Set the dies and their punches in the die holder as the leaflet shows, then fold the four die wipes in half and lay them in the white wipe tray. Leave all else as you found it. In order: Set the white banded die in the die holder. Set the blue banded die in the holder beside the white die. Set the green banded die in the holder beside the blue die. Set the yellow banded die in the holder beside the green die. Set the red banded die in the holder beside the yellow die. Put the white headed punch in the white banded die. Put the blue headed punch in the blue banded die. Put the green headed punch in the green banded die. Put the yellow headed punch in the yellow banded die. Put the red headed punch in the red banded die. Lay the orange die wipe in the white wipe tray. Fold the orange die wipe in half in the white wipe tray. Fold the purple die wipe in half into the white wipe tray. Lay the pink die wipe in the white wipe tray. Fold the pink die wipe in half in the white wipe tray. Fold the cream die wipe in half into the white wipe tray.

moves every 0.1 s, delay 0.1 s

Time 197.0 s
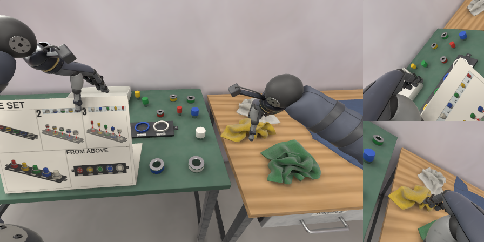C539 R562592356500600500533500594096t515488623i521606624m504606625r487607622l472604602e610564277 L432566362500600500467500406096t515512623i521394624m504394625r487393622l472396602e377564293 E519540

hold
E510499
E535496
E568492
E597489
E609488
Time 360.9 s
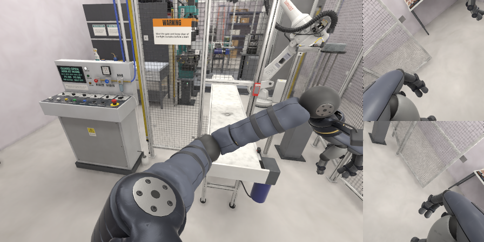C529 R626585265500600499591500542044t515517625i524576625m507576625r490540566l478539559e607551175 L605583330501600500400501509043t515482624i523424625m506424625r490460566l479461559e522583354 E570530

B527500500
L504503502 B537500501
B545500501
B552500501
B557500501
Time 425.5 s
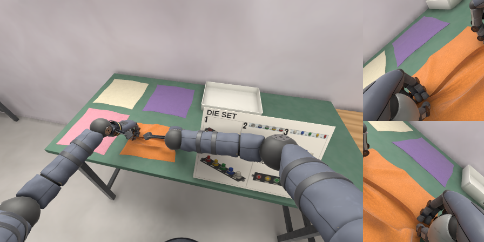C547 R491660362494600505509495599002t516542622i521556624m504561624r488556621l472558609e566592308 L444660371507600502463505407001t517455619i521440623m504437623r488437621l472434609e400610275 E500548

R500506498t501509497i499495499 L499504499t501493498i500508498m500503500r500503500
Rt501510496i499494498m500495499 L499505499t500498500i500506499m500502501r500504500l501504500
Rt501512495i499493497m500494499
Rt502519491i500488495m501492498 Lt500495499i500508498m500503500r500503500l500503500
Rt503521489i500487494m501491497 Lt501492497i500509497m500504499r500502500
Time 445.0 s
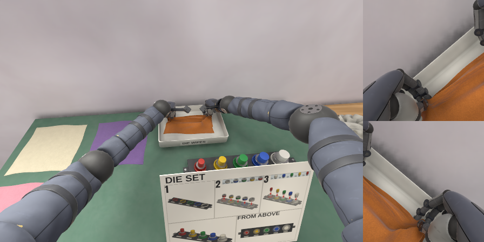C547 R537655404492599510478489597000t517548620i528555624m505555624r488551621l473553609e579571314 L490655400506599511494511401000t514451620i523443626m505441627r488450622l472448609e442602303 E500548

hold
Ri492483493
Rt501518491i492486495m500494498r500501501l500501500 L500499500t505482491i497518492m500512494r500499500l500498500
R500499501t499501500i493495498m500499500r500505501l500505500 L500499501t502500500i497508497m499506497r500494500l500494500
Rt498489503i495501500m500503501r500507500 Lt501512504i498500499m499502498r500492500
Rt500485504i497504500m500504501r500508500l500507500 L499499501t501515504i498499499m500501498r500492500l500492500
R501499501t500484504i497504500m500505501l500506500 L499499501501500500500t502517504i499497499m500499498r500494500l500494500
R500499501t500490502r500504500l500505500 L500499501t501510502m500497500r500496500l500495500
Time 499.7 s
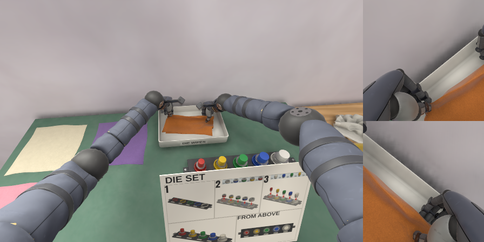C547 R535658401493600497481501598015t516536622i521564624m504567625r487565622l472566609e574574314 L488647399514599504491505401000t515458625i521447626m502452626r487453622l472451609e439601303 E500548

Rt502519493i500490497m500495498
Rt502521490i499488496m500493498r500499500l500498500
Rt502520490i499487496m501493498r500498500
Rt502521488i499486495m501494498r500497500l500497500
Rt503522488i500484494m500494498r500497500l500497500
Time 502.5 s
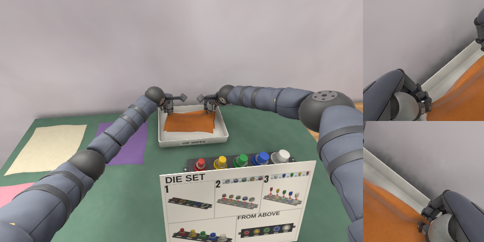C547 R535644398494600498482501598000t516546621i518561625m503559624r487555622l473557609e582560315 L488639395510599505491506401000t515458625i522447626m502453626r487453622l472451609e436601302 E500548

R501484493 L501488492
R502485492501500500500e510483498 L501488491
R501485492 L501489490
R501485492 L501489490
R501486491 L501488490
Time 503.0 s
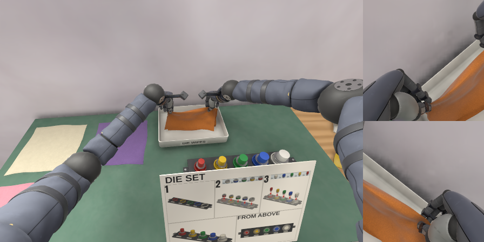C547 R536636394494600499482500598000t516546621i518561625m503559624r487555622l473557609e588553313 L489633390510599505491506401000t515458625i522447626m502453626r487453622l472451609e433602301 E500548

R501486491501500500500 L502488490
R501487490 L502489489
R502488488 L502490487
R501488488 L501490487
R501488488 L501490487
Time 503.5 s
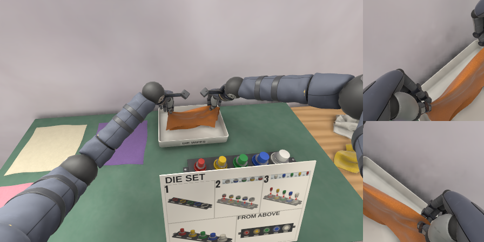C547 R537629388494600500482499598000t516546621i518561625m503559624r487555622l473557609e594547310 L490627384510599505491506401000t515458625i522447626m502453626r487453622l472451609e430603300 E500548

R501489488 L501491487e493500498
R501491490 L501493489
R500494493 L501495493
R500496496 L501497496
R501498498 L500498498
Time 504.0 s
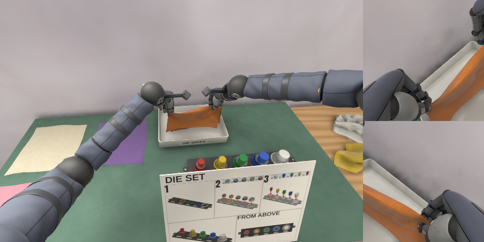C547 R537625384494600500482499598000t516546621i518561625m503559624r487555622l473557609e597544308 L490623379510599505491505401000t515458625i522447626m502453626r487453622l472451609e428604299 E500548

L500499499
hold
hold
hold
hold
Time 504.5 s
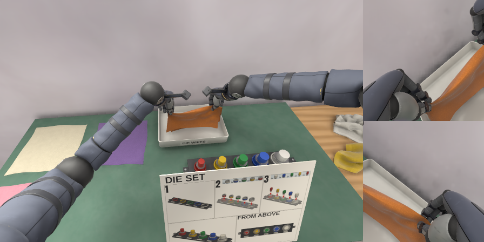C547 R537624384494600500482499598000t516546621i518561625m503559624r487555622l473557609e598544308 L490623379510599504491505401000t515458625i522447626m502453626r487453622l472451609e428604299 E500548

hold
hold
hold
R500500498 L500500499
R500499496 L500499497
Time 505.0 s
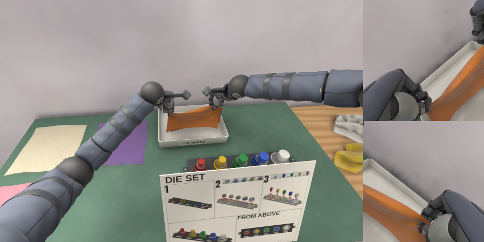C547 R537625383494600500482499598000t516546621i518561625m503559624r487555622l473557609e598544308 L490623379510599504491505401000t515458625i522447626m502453626r487453622l472451609e428604299 E500548

R500499494 L500499494
R500499492500500501500 L500499492
R501499489e506496496 L500499489
R501498487 L501499487
R501498485499499500500 L501499486
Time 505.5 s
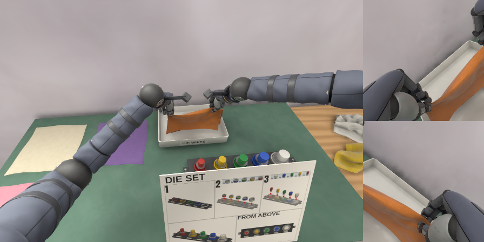C547 R537624378493600500482499598000t516546621i518561625m503559624r487555622l473557609e601542306 L490622374510599505491506401000t515458625i522447626m502453626r487453622l472451609e427605297 E500548

R501499485 L500498486
R501499485 L500498487
R500500486 L500499488
R500503491 L500502492
R499507497 L499506497
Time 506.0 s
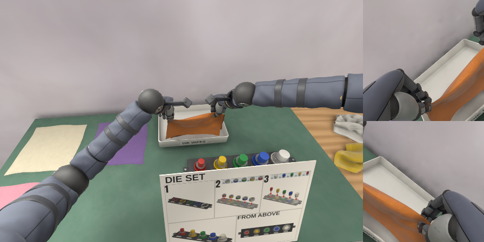C547 R538624371493600499481500598000t516546621i518561625m503559624r487555622l473557609e605543304 L490622368510599505491506401000t515458625i522447626m502453626r487453622l472451609e425608295 E500548

R498509503 L499509503499501499500
R498510508 L499511508
R499510510 L499511510500500500500
R499510509 L499511510
R499509509e492502505 L499511509
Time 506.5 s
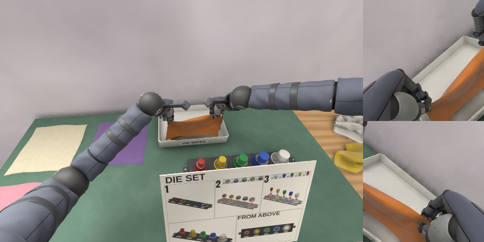C547 R537629375493600499481500598000t516546621i518561625m503559624r487555622l473557609e602546306 L490628371510599504490505401000t515458625i522447626m502453626r487453622l472451609e425608294 E500548

R499509509 L499511509
R499509509 L499510509
R499509509 L499510509
R500509510501500500500 L499511510
R499508510 L499510510
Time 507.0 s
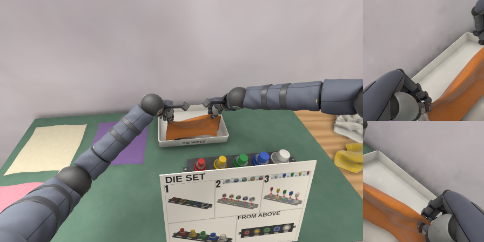C547 R537634380493600499481500598000t516546621i518561625m503559624r487555622l473557609e598549308 L489634376510599504490505401000t515458625i522447626m502453626r487453622l472451609e427608294 E500548

R499508511501500500500 L499509510
R499508512502500500500 L500508510501500500500
R499508512502500501500 L499508511
R499508511502500501500 L499508511501500500500
R499507512502500500500 L499508511
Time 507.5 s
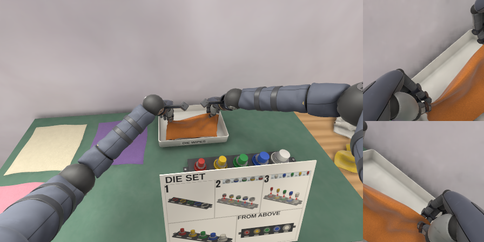C547 R536639387492600502481497598000t516546621i518561625m503559624r487555622l473557609e593553311 L489639382510599505490506401000t515458625i522447626m502453626r487453622l472451609e429607296 E500548

R499507511502500500500 L499507511501500500500
R500506510 L499506509
R500505508501500500500 L500505507
R499503505501500500500 L500504505
R500502502 L500502503
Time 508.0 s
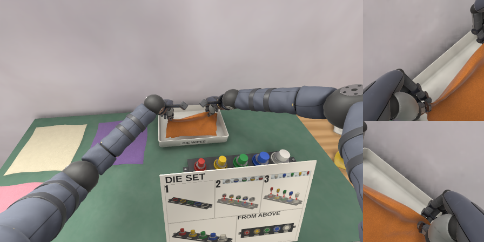C547 R535642392492600504481495598000t516546621i518561625m503559624r487555622l473557609e590556312 L489642387510599505490506401000t515458625i522447626m502453626r487453622l472451609e432606297 E500548

L500500501501500500500
hold
R500499500
hold
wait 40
R500500501 L500501500
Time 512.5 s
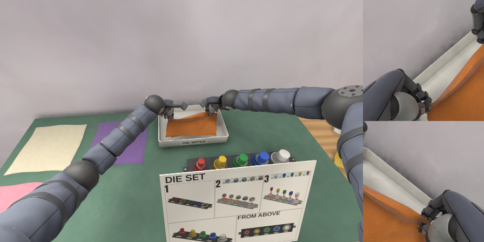C547 R536642392492600504481494598000t516546621i518561625m503559624r487555622l473557609e590557312 L489642388510599506490507401000t515458625i522447626m502453626r487453622l472451609e432606297 E500548

R500501502501500500500 L500502501
R499503503 L500503502501500500500
R499505504501500500500e495502502 L500504504e500497501
R499506505502500500500e494503502 L499507506502500500500
R499507506502500500500 L499507507
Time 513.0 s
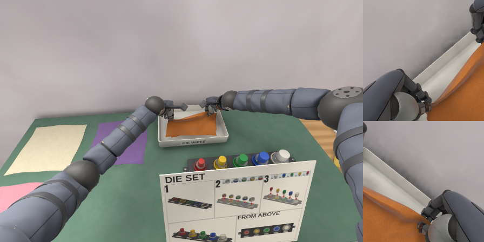C547 R535644394492599506481492598000t516546621i518561625m503559624r487555622l473557609e588558313 L489645390510599508490509401000t515458625i522447626m502453626r487453622l472451609e432606298 E500548

R499508507502500500500 L500508507502499500500
R500507508503500500500 L500507507503499501500
R500508508503501500500 L500509506503500501500
R499508507503500500500 L499509507
R499508507502500500500 L499509506501500500500
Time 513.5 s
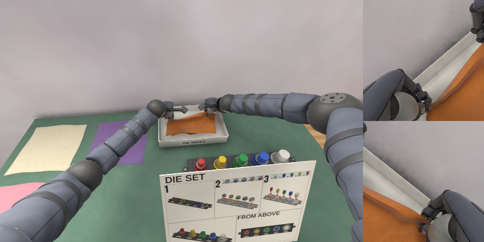C547 R535649398492599511481488597000t516546621i518561625m503559624r487555622l473557609e584563313 L488649394509599512491512401000t515458625i522447626m502453626r487453622l472451609e435606298 E500548

R499509507 L500508506501500500500
R499509506 L500508505
R500509505 L500508505
R500508504 L500507504
R499506504 L500506503
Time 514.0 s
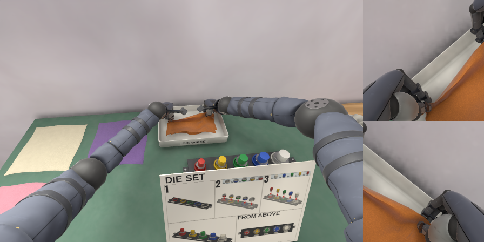C547 R535654401492599511481487597000t516546621i518561625m503559624r487555622l473557609e580567314 L489654397509599512491513401000t515458625i522447626m502453626r487453622l472451609e437606299 E500548

R500504502 L500504501
R500503501 L500502501
hold
hold
hold
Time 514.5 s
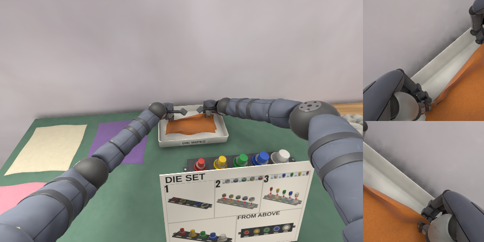C547 R535655402492599512482487597000t516546621i518561625m503559624r487555622l473557609e578569314 L489655397509599512491513401000t515458625i522447626m502453626r487453622l472451609e438605299 E500548

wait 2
Rt504525486i501480492m501492497 Lt505460478i497524489m503511494
Rt503522489i502482493m501493497 Lt503471485i498517492m502506495r500497500l500498501
R500500501t503520490i502483494m501494498 L500501501t501489495i499506497m502499498r500495500l500495501
Rt501512495i501487496m501496499r500501500l500501500 L500500502t500506499i500492500m501490500r500489500l500489501
R499499501t499496501i499496499m501500500r500505500l500505500 Lt500503500i500500499m501494500r500495500l500495500
R500499501t498487503i500501500m500503501r500507500l500507500 L500499501t499512500i500493499m501487500r500490500l500492500
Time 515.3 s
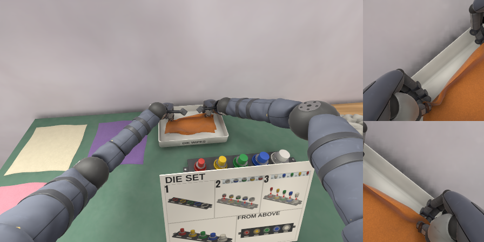C547 R535655403492599511482487597000t517545622i521560626m504559625r487556622l473558609e578569314 L489655398509599512491513401001t515460624i521443626m503445625r487444622l472442610e438605299 E500548

R500499501t498484503i500503500m500504501r500507500l500507500 L500499502t500506500i500497499m501494500r500496500
Rt498484502i501506500m500506500r500506500l500506500 Lt500509500i500492500m500491500r500491500l501493500
Rt499492501i500504500m500503500 L500499501t500503500i500496500m500498500r500496500l500495500
R500499501t500495500i500505500m500504500r500505500l500505500 L499499501501499500500t500506500i500493500m500494500r500493500l500493500
Rt501497500i500504500m500504500r500504500l500504500 Li500496500m500497500r500496500
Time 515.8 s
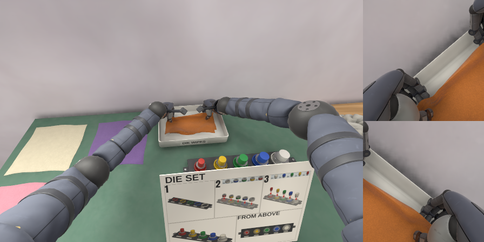C547 R535655403492599511482487597022t515528625i521565625m504565625r487565622l473567609e577569315 L488655399509599513491514401018t515470624i521436625m504436625r487436622l472434610e439605300 E500548

Rt500496500i500505500m500505500r500505500l500505500 L500500501t500506500i500494500m500494500r500494500l500493500
R500498500m500504500 L500499502
R500497501t500495500i500504500m500505500r500505500l500505500 L500497502t500506500i500495500m500494500r500494500l500494499
R500496501t500496500i500504500 L500496501i500496500r500496500
R500495500t500494500i500505500m500505500r500505500l500505500 L500495500t500506500i500495500m500495500r500495500l500495500
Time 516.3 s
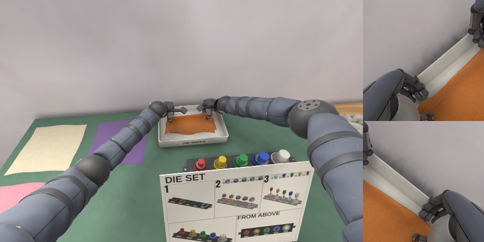C547 R535654404492599512481487597034t515522624i521572625m504572625r487572622l473574609e577568315 L489654399509599513491514401034t515478624i521429625m504428625r487428622l472426609e439604300 E500548

R500493499t500496500 L499494500i500496500
R500490499t500495500i500504500m500504500r500505500l500505500 L499491500t500505500i500495500m500496500r500495500l500495500
R501487500i500504500m500503500e505489500 L500487500t500504500i500496500m500496500
R500484500t500496500i500504500m500504500r500504500l500504500e505488501 L500484499t500504500i500496500m500496500r500496500l500496500
R500483499t500496500i500504500m500504500r500503500l500503500e506486500 L500483499t500504500i500496500m500496500r500496500l500496500
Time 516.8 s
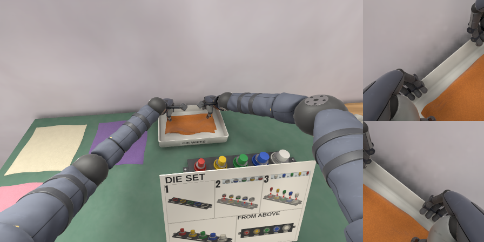C547 R535648403492599512482487597046t515516624i521578625m504578625r487578622l473580609e580563315 L488648399509599514492514401047t515484624i521422625m504422625r487422622l472419609e437603301 E500548

R501483497i500503500r500503500l500503500e508485499 L501483498499500500500m500497500
R502484495t500496500i500504500m500504500r500504500l500504500 L501483496t500504500i500496500m500496500r500496500l501497500
R502485493498499500500t501496500m500504500r500504500l500504500 L500485493498500500500t500504500i500497500r500497500l501497500
R502485492497499500500t501496500i500504500m500504500r500504500l500504500 L500486492496499501500t501504500i500496500m500496500r500496500l500496500
R502486491496499500500t500496500i500504500m500504500r500504500l500503500 L501485491496499501500t501504500i500496500m500496500r500496500l500496500
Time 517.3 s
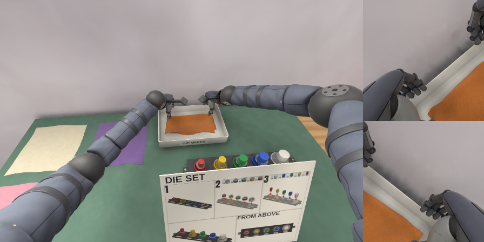C547 R536639401492599509481489598058t515511625i521583625m504584625r487584622l472586609e585556314 L488640397508599510492511401057t515489624i521417625m504417625r487416622l473414609e436602302 E500548

R502486490496498500500t500496500i500504500m500504500r500504500l500503500 L502485490497499500500t500504500i500496500m500496500r500496500l500497500
R503486490497498500500t500495500i500504500m500504500r500504500l501501500 L501487490496499501500t500505500i500496500m500496500r500496500l501500500
R502486491497499500500t500496500i500504500m500504500r500504500l500503499 L501487491496499501500i500497500m500496500r500496500l500498499
R502489492497500500500t500496500m500503500r500503500l500503499 L501488492497499500500t500504500i500497500l500497499
R501491494498499499500i500503500m500503500r500503500l500504499 L500491494498499500500i500497500m500497500r500497500
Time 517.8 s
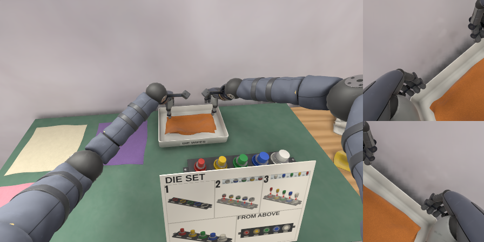C547 R537632395492600503479495598069t515505625i521589625m504589625r487590622l472591609e590550312 L489632391508600504494505400069t515495624i521411625m504411625r487410622l472409609e434601302 E500548

R501494496498499499500 L500495496
R501496498m500501500 L500497498499500501500l500499500
R500499499
hold
hold
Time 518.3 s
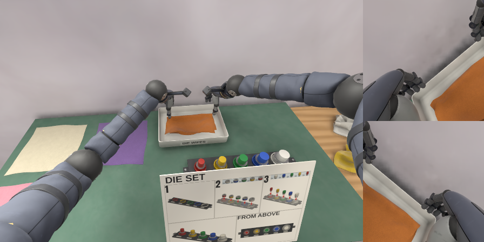C547 R537630394493600502478497598073t515503625i521591625m504591625r487591622l473592608e590549312 L489631390507600503494503400072t515497624i521409625m504409625r487409622l472408608e434601303 E500548

hold
B500500502
B500500513
B500500530
R498500500 L497500500 B500500544
R496499500 B500500549
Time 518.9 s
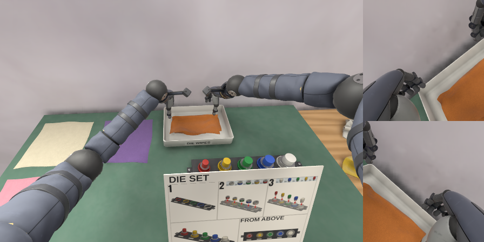C547 R537630394493600502478497597073t515503625i521591625m504591625r487591622l473592608e590549312 L488631390506600503494503400072t515497624i521409625m504409625r487409622l472408608e434601303 E500548

B500500542
B500500526
L503499499500500500500
R505500499 L505499499
hold
